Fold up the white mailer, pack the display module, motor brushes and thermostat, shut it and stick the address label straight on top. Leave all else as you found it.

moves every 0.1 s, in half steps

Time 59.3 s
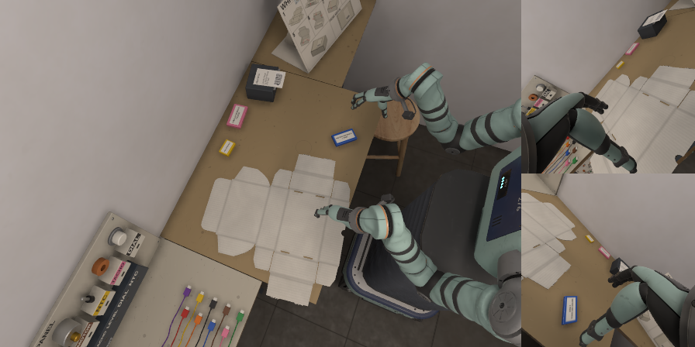C568 R569731389500600500408500540081t513490603i518589604m503590605e636743368 L538739306500600500592500460081t513510603i518411604m503411605e600745262

R501496498 L501498498
Le491502492
Le478502478
Le473502472
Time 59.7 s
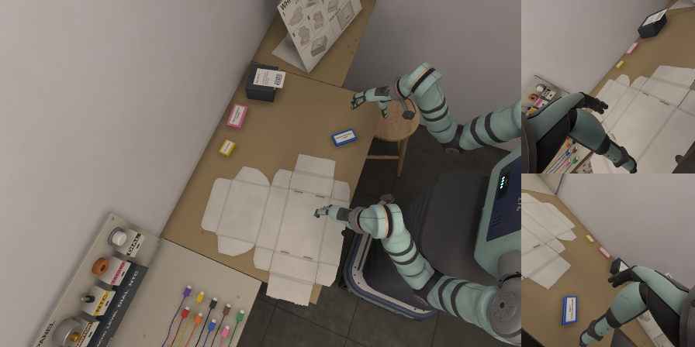C568 R569731389500600500408500540081t513490603i518589604m503590605e635743368 L538739306500600500592500460081t513510603i518411604m503411605e598745260

hold
hold
R503498499
L503496499
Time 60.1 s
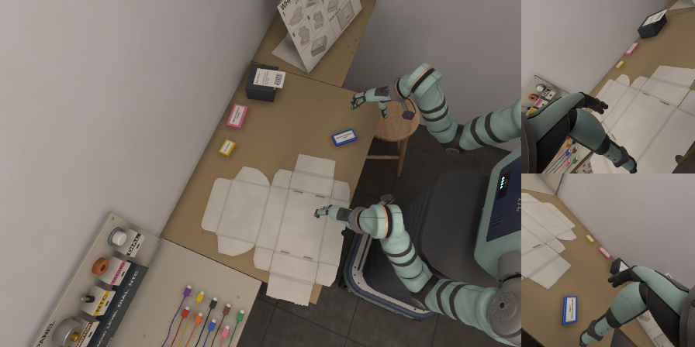C568 R569731389500600500408500540081t513490603i518589604m503590605e635743368 L538739306500600500592500460081t513510603i518411604m503411605e596745258

hold
B500500501
B500506510
B499516526
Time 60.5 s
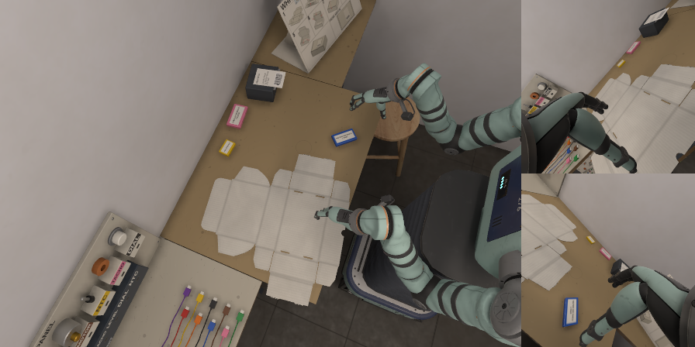C568 R567732387500600499407500538081t513490603i518589604m503590605e634743367 L538739303500600499593500462081t513510603i518411604m503411605e596745256

B497525542
B497529548
B498527544
B499518529
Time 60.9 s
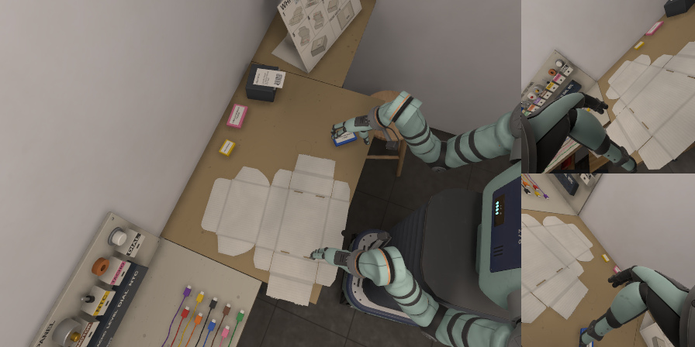C568 R551731363500600501403500525081t513490603i518589604m503590605e622743355 L533739276500600501597500475081t513510603i518411604m503411605e598745240

hold
hold
hold
hold
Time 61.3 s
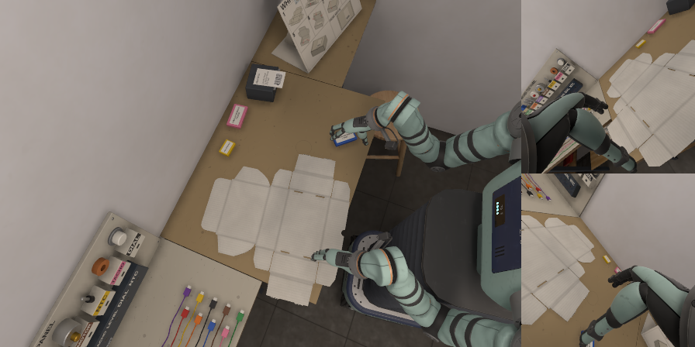C568 R552732365500600499403500525081t513490603i518589604m503590605e620743353 L534739278500600499597500475081t513510603i518411604m503411605e598745238

hold
hold
hold
hold
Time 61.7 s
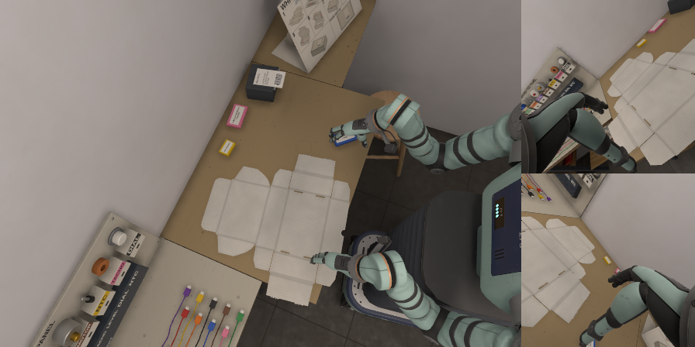C568 R551731363500600500403500525081t513490603i518589604m503590605e620743353 L534739276500600500597500475081t513510603i518411604m503411605e599745238

hold
hold
R502504501e507504527 L502504501e485508482
R500520496e514514562 L502520497e468520460
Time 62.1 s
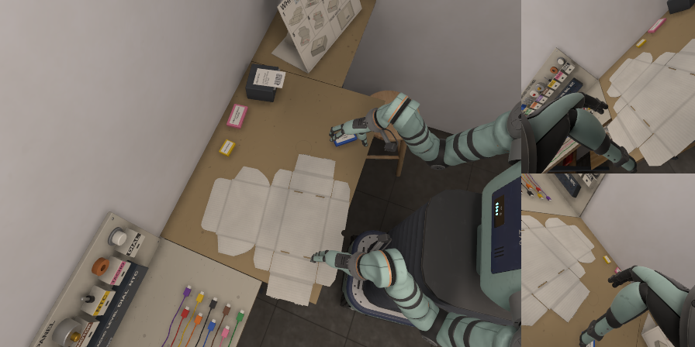C568 R551733364500600500403500525081t513490603i518589604m503590605e621743356 L534740277500600500597500475081t513510603i518411604m503411605e597746236

R500536496e517526576 L500538496e460534450
R501548498e513536552 L499548497e456538445
R500550500e506544520 L500548500e455536447
R501544498e500546504 L503544499501500498500e459532456
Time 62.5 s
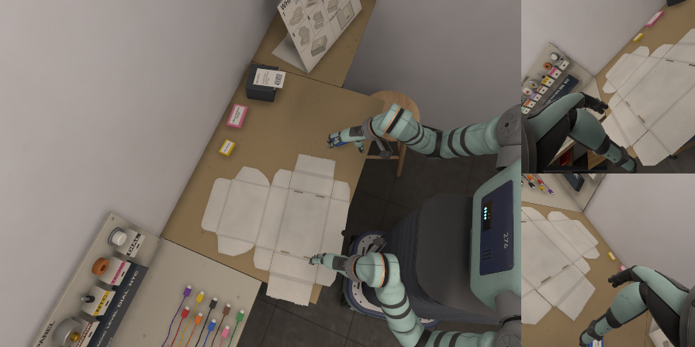C568 R551744364501600500403501525081t513490603i518589604m503590605e624751367 L534751276500600499597500475081t513510603i518411604m503411605e588753224

R504538498e496546500 L503538499e466532470
R503534499500500500500e492544498 L502536497e477536484
R503526499e483544497 L501526498e487542502
R503512499e480534495 L503512499e494536517
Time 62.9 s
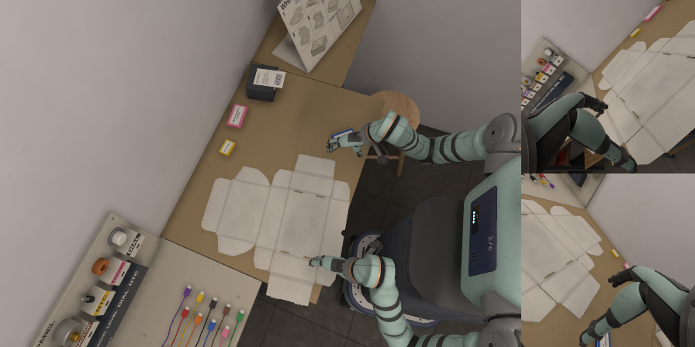C568 R551751364501600500403501525081t513490603i518589604m503590605e623761366 L534759276501600500597499475081t513510603i518411604m503411605e583761220

R503500499 Le499518513
hold
L503496499499500502500
hold
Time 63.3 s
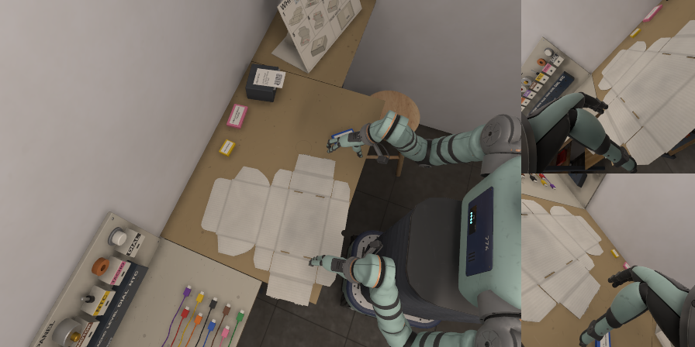C568 R552751364500600500403500525081t513490603i518589604m503590605e621763366 L534759276500600500597500475081t513510603i518411604m503411605e583764222

hold
Lm500501500
R500498500 Li498500500m500516499
Li497500500m500537488
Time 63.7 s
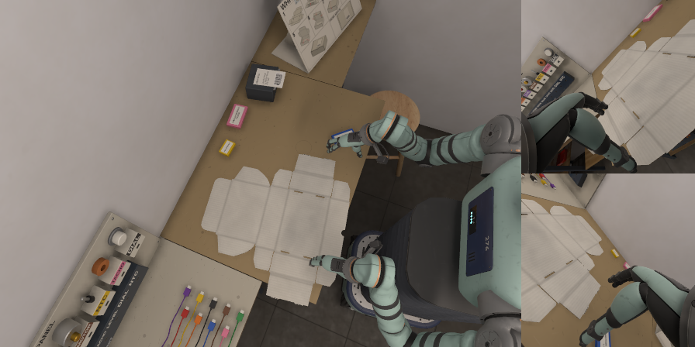C568 R551751364501600500403501525081t513490603i518589604m503590605e621763366 L534759276500600499597500475081t513510603i517411604m503419605e583764222

Li496500500m501548468
Li497500500m502537463
Li498500500m501518471
Lm501505487
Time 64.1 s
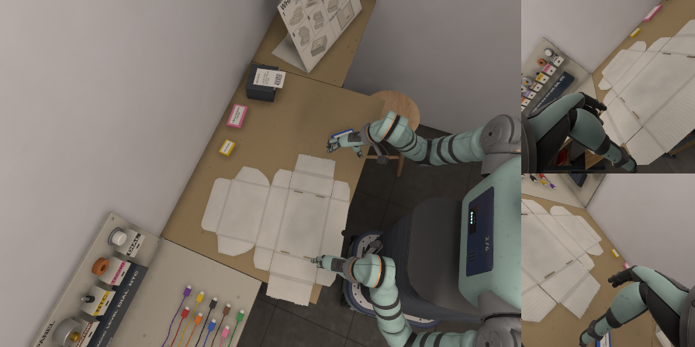C568 R551751364500600500403501525081t513490603i518589604m503590605e621763366 L534759276500600499597500475061t513510603i513411604m505463568e583764222

Lm500502494
Lm500500496
Rm500499500
Ri498500500m500484499
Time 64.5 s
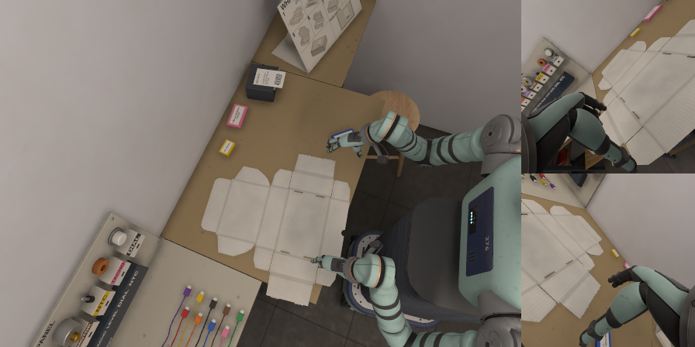C568 R551751364501600500403501525081t513490603i518589604m503589605e621763366 L534759276500600499597500475061t513511603i513411604m505463563e583764222

Ri496500500m500463488
Ri496500500m501452468
Ri497500500m502463463
Rm502482471
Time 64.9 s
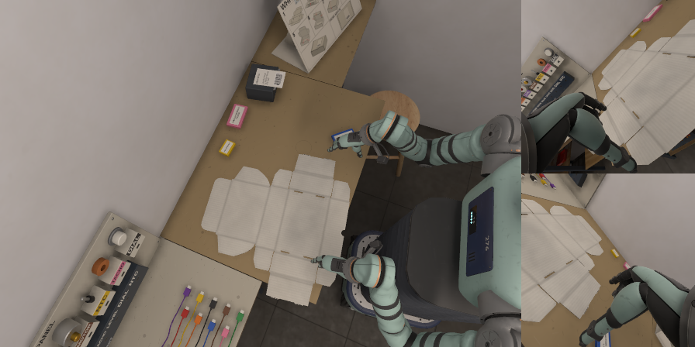C568 R551751364501600500403501525062t513490603i514589604m505539573e621763366 L534759276500600499597500475061t513511603i513411604m505463563e583764222

Rm501495487
Rm500498494
Rm500500496 Li500501500
R487498499498486503500t500506501i500495501 L485494498503514502500t500494501i500506501
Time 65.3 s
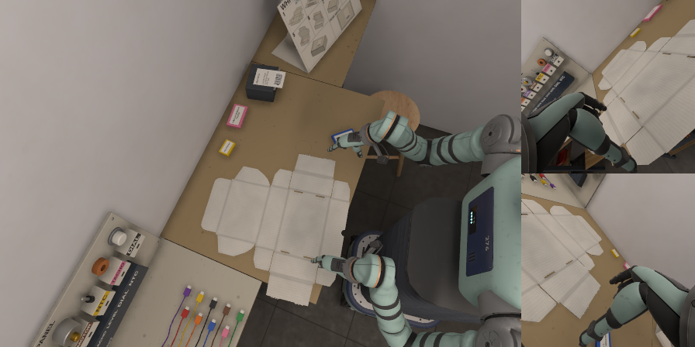C568 R551751364501600500403501525060t513489603i513589604m505536564e621763366 L534759276500600499597500475061t513511603i513412604m505463563e583764222

R462498501498464508500t500509500i499490498 L459490499507536504500t500491500i499510498
R447496503497450510500t500512495i500488494 L441488497509550505500t500489496i500515490
R443496505496446511500t500513488i500487487 L433486495509556505500t500487489i500513487
R443496505496446511500t500512487i500489488e473484514 L433484495510556506500t500488487i500510489
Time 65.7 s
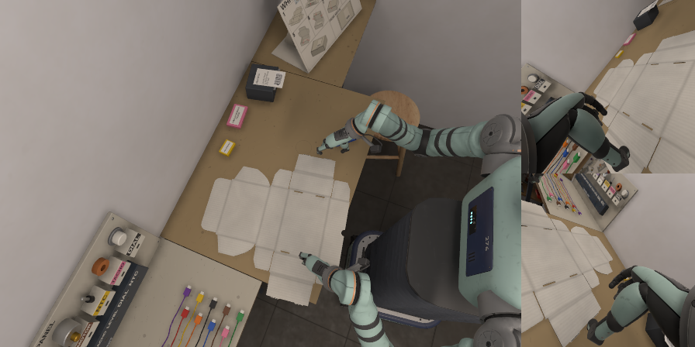C568 R539751364495600496401494487037t513505597i513572596m505537563e618759373 L520757276498600505580505441036t513495598i513430594m505463563e571755207

R444496504496446511500t500509492i500494495e463482508 L435482496512554507500t500490490i500503495
R447496503496446511500t500505499i500495499m500500499e457478509 L437484497509554508500t500496495i500503498
R446498505496446511500t500499499i500499499e453474509 L435484496509554508500t500497498e463472499
R443498505496446511500t500500499i500500499e446470507 L435484496510554506500i500501500e461472511
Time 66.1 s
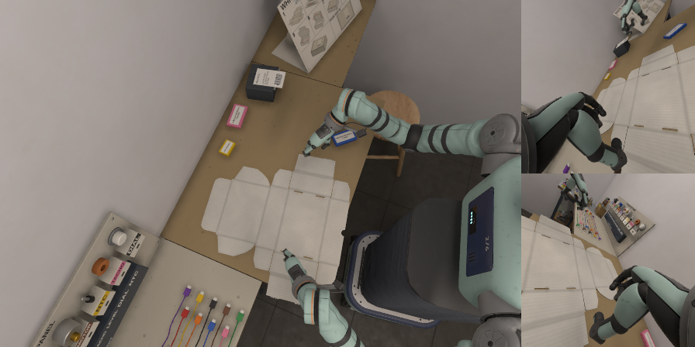C568 R526751365490599489415486449029t513510593i513567592m505537562e609754375 L506754276497599514550514414028t513489591i513433591m505463563e563748203

R443498505496448511500t500508497i501492496m500500498e440464506 L435486496510554506500
R443506505497448510500t500501498i500500499m500500501e436458501 L432496496509552508500
R440518506497448510500t500502499i500497499m500500501e430452495 L432510496509550508500
R441532504497452510500t500498500i499504501e430450488 L434526497508546507500
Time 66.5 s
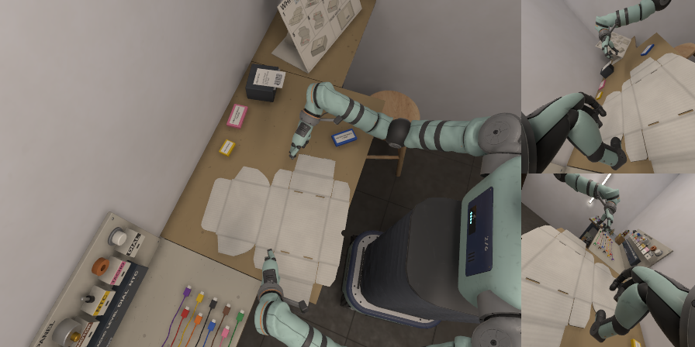C568 R513755366490598481443478421025t513513590i513564591m505537562e595745376 L490755275500598522512522403027t513488591i513433592m505463563e553740209

R444546504497460510500t500499500 L438544498506540506500
R463540503500474507500 L459538499504526505500
R488518500502490504500 L487516499
R503500499502498501500
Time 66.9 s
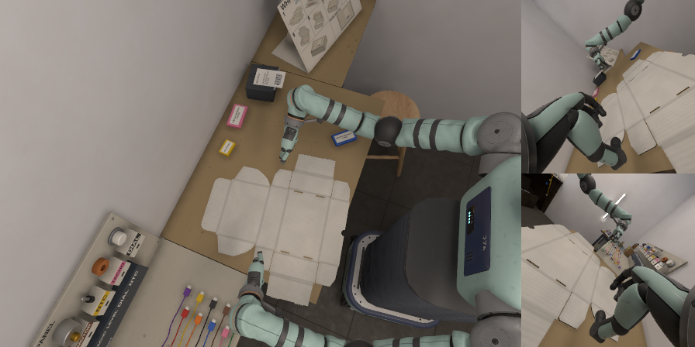C568 R506762366489597478458475413026t513513590i513566591m505537562e585737374 L483761275502597525496525403027t513488591i513433592m505463563e546734217

hold
L504498500499500502500
hold
L500498500
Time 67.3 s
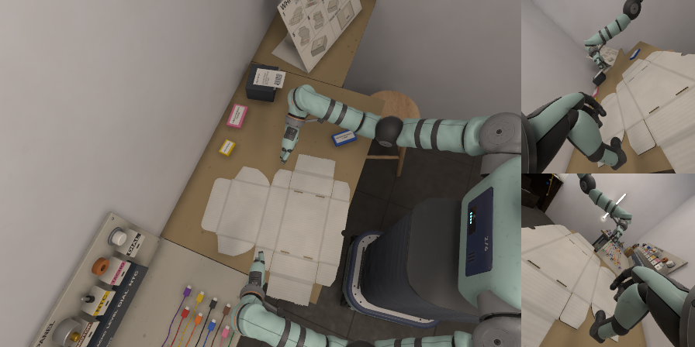C568 R506761366489597478458476413026t513512590i513566591m505537562e585737374 L483761275501597524496524403027t513488591i513433592m505463563e546735217

hold
hold
R507494497 L507494497
hold
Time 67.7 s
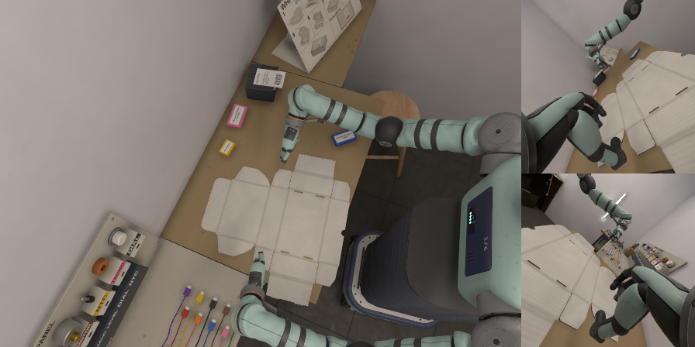C568 R506761366489597478457476413026t513512590i513566591m505537562e585737374 L483761275501597524496524403027t513488591i513433592m505463563e547735217

L504494498
R503496499
hold
L502498501
R503508499e500504512 L502508501e496504500
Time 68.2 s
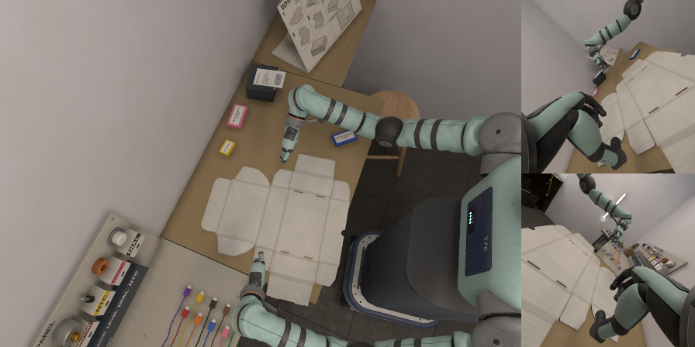C568 R506761366489597478458476413026t513512590i513566591m505537562e586737374 L483761275501597524496524403027t513488591i513433592m505463563e547735217

R503526499e503520525 L503526499e492522490
R502542501e506536532 L501542498e491538488
R500548500e505542531 L500548500501500498500e489544487
R502546501e505540531 L500546500e490544485
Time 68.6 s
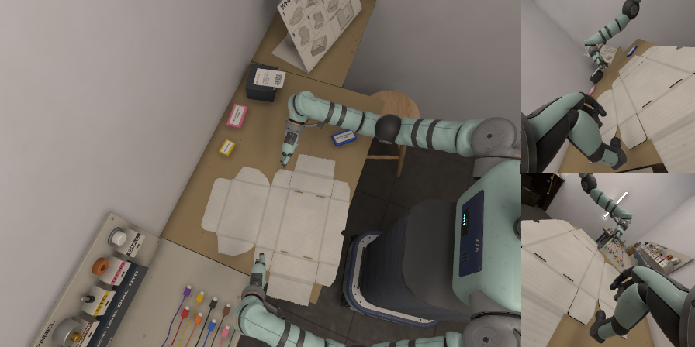C568 R506770366490597479457476413027t513512590i513566591m505537562e587744380 L483770275501597524497524403027t513488591i513433592m505463563e545742214

R503536499e504538533 L503536499e489542484
R504520498e503534534 L505520499e487536478
R504502498e501514529 L505502499e489518484
R503492499 L503492499501500503500e494502494
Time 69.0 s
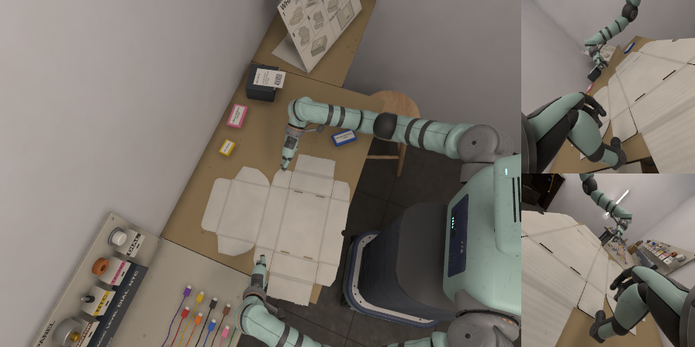C568 R506776366489597479457476413027t513512590i513566591m505537562e589752387 L483776275501597524497524403027t513488591i513433592m505463563e543750209

hold
hold
L503500499
R502502501 L500502500
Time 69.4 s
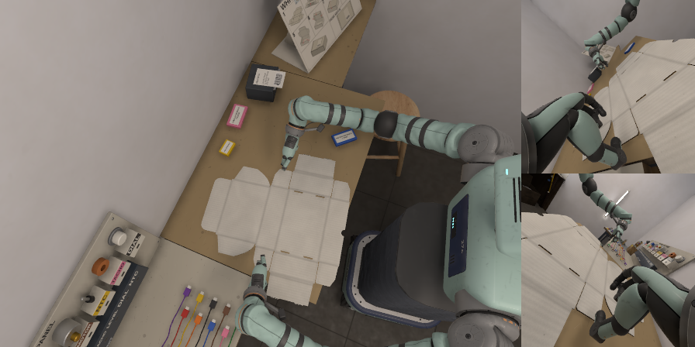C568 R506775366489597478458476413027t513512590i513566591m505537562e589751388 L483775275500597524496524403027t513488591i513433592m505463563e544749209

R503516502 L499516502499500497500
R503530502500502500500 L501530503
R503536502 L502536501
R503536499 L503536499
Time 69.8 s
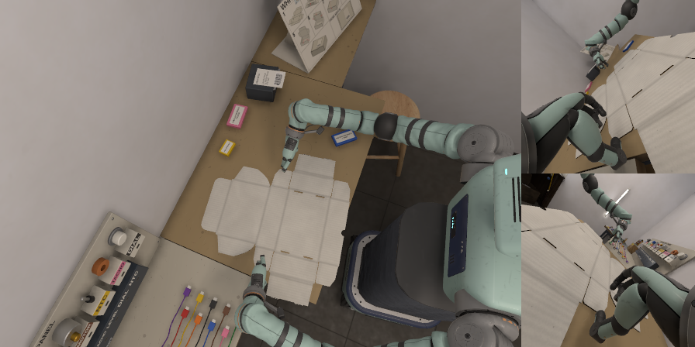C568 R506781367489597478457476413027t513512590i513566591m505537562e590753386 L483781275502597524497524403027t513488591i513433592m505463563e544751211

R503534499 L503532499
R503526499 L501526498
R503518499 L503520499
R503514499 L503514499
